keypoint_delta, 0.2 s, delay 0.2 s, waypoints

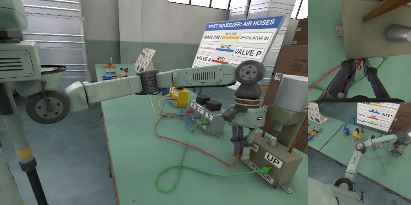R 291 320 400, 5 98 -19, 36 -20 -91, 15. Base. Camera 382, 2 38 92, 100 -4 0

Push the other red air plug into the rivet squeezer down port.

R498500499498502515509497489 B500500500
